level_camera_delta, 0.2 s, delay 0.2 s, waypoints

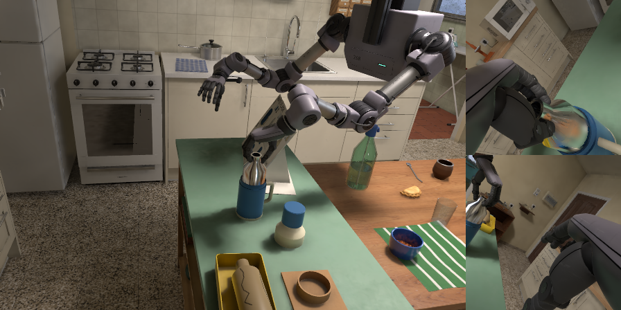R -35 502 1384, -12 82 -56, -17 -57 -80, 96, tips 15 -13 123, 26 104 125, 5 106 125, -16 106 122, -40 103 103. L 125 544 1032, -12 99 -4, 95 10 -30, 26, tips 13 -30 123, 22 -68 125, 5 -73 127, -12 -64 122, -32 -65 109. Base. Camera 1582, 4 46 89, 100 -8 0

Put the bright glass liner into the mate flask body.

R500500500500500500500t500499500i500502500r500499500l500500500 L500510500500500500486t506466485i499515496m500518494r500501500l500500500 B500500500
